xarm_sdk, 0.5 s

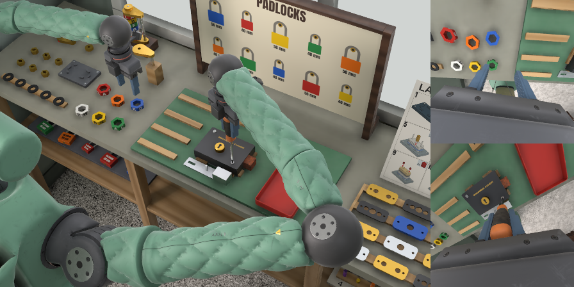R 566 -294 196, 0 0 -100, -32 -95 0, 29. L 593 86 153, 0 0 -100, -16 -99 0, 56. Camera -283 -877 1361, 52 39 -76, 54 -84 -6
right.set_servo_cartesian([566.4, -293.8, 196.4, 179.8, -0.3, -18.9])
right.set_gripper_position(225)
left.set_servo_cartesian([592.5, 86.0, 153.1, -179.9, 0.2, -9.4])
left.set_gripper_position(430)

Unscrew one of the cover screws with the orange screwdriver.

right.set_servo_cartesian([565.5, -293.8, 194.8, 180.1, 0.2, -0.8])
right.set_gripper_position(7)
left.set_servo_cartesian([592.4, 86.2, 153.3, -180.0, 0.2, -9.4])
